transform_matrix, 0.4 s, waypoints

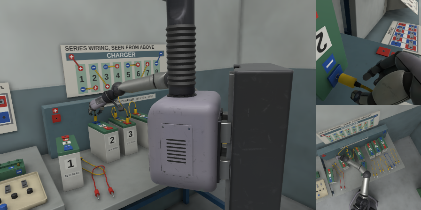R 609 -453 216, 54 -48 -69, 66 75 0, 13, tips 14 21 104, 12 58 105, 5 36 62, -8 34 56. Base. Camera -59 497 503, 31 -92 -22, -95 -31 -4
matrix: -0.522 0.660 0.540 0.609 0.457 0.751 -0.477 -0.453 -0.720 -0.003 -0.694 0.216; gripper: 0.013; thumb: 0.014 0.021 0.104; index: 0.012 0.058 0.105; middle: 0.005 0.036 0.062; ring: -0.008 0.034 0.056
base: 0.000 0.000 0.000

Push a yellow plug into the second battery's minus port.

matrix: -0.526 0.663 0.533 0.609 0.457 0.749 -0.480 -0.454 -0.717 -0.010 -0.697 0.218; thumb: 0.013 0.021 0.104; index: 0.013 0.057 0.104
